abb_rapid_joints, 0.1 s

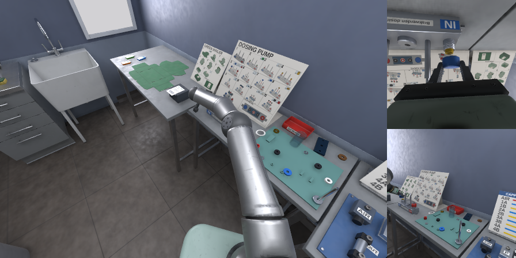R joints -15 74 35 44 -93 59 -88, 835 250 110, 71 -34 -61, 42 91 0, 41. Torso joints 576. Base. Camera 10 169 728, 65 17 -74, 25 -97 0
MoveAbsJ [-15.0,73.9,35.1,44.1,-93.3,58.7,-87.9], vmax, fine, tool0;
g_MoveTo 40.8;
Set_torso [575.9];
Set_base [0.0,0.0,0.0];

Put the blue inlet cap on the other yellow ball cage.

MoveAbsJ [-14.8,75.1,34.7,42.3,-93.2,57.8,-88.6], vmax, fine, tool0;
g_MoveTo 36.6;
Set_base [-0.1,-0.1,0.0];
